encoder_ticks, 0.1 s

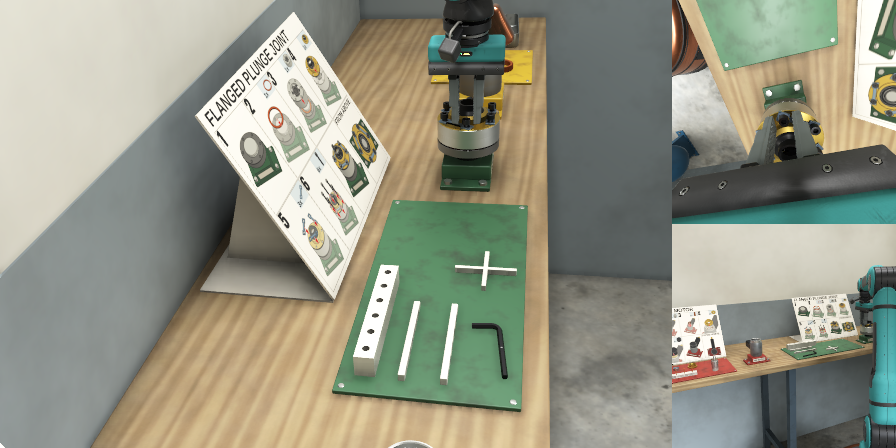R joints 40 12 88 0 79 55, 614 -464 925, 0 0 -100, 100 -9 0, 22. Camera 654 687 1427, 13 -85 -51, -99 -11 -8
2503,2189,3054,2049,2946,2677,22

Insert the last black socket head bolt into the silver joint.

2503,2190,3055,2049,2946,2677,22
